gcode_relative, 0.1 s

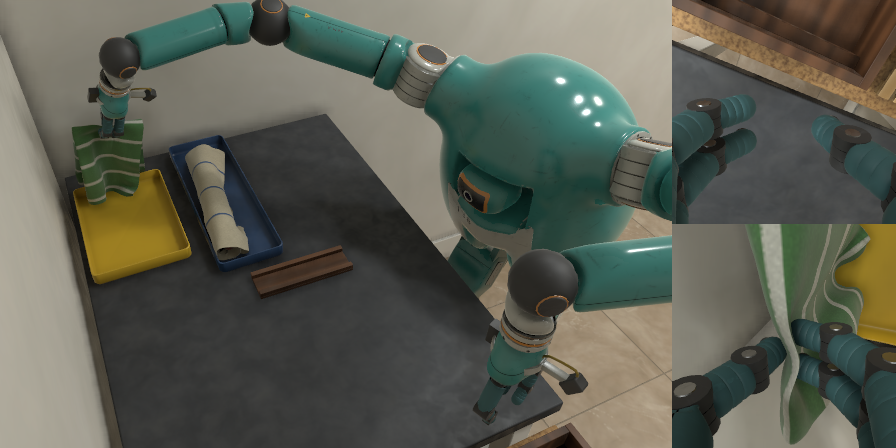R 546 -700 201, 4 -53 -84, 36 80 -49, 0, tips 0 -7 147, 12 10 147, -12 10 147. L 520 269 206, 1 0 -100, 100 0 1, 32, tips 0 25 146, 12 -24 146, -12 -24 147. Base. Camera 991 427 932, -52 -52 -67, -71 71 0

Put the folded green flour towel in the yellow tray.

T1 G91 G1 X5.7 Y14.4 Z-10.8 A1.2 B0.0 C0.0 S0.0
T2 G91 G1 X0.0 Y0.0 Z0.0 A0.0 B0.0 C0.0 S32.9
